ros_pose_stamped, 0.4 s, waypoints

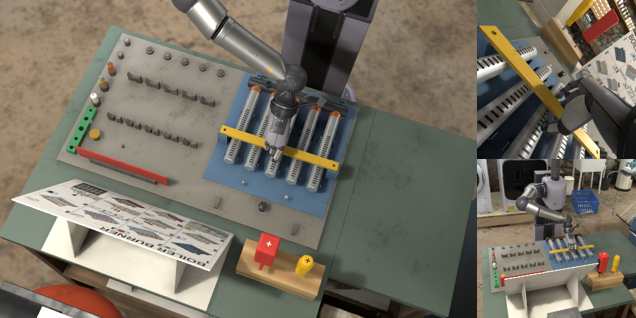R 488 -3 55, 0 0 -100, 100 3 0, 20, tips 13 17 91, 14 62 92, 6 36 61, -8 34 54. Base. Camera 1071 61 1344, -37 -11 -92, -33 94 3
pose: {position: {x: 0.4877, y: -0.0026, z: 0.0549}, orientation: {x: 0.696, y: 0.718, z: 0.002, w: 0.001}}
gripper: {position: 0.0196}
thumb: {thumb_x: 0.0134, thumb_y: 0.0168, thumb_z: 0.0909}
index: {index_x: 0.0136, index_y: 0.0619, index_z: 0.0918}
middle: {middle_x: 0.0057, middle_y: 0.0361, middle_z: 0.0614}
ring: {ring_x: -0.0082, ring_y: 0.0341, ring_z: 0.0542}
base: {forward: 0.0000, left: 0.0000, turn_left: 0.000}

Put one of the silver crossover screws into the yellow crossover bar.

pose: {position: {x: 0.4868, y: -0.0064, z: 0.0665}, orientation: {x: 0.695, y: 0.719, z: 0.002, w: 0.000}}
gripper: {position: 0.0095}
thumb: {thumb_x: 0.0145, thumb_y: 0.0236, thumb_z: 0.0900}
index: {index_x: 0.0147, index_y: 0.0565, index_z: 0.0909}
middle: {middle_x: 0.0057, middle_y: 0.0363, middle_z: 0.0617}
ring: {ring_x: -0.0082, ring_y: 0.0341, ring_z: 0.0555}
